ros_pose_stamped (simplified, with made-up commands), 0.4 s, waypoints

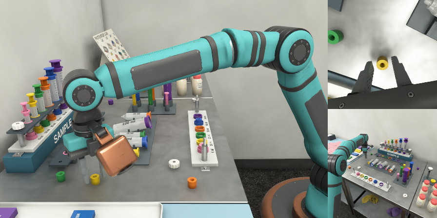R 921 5 24, 1 0 -100, -97 -26 -1, 36. Camera 941 641 430, -29 -88 -36, -94 33 -4
pose: {position: {x: 0.9207, y: 0.0052, z: 0.0245}, orientation: {x: -0.794, y: 0.608, z: -0.001, w: 0.003}}
gripper: {position: 0.0359}

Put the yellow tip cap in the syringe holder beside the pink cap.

pose: {position: {x: 0.9206, y: 0.0059, z: 0.0249}, orientation: {x: -0.794, y: 0.608, z: -0.001, w: 0.003}}
gripper: {position: 0.0008}
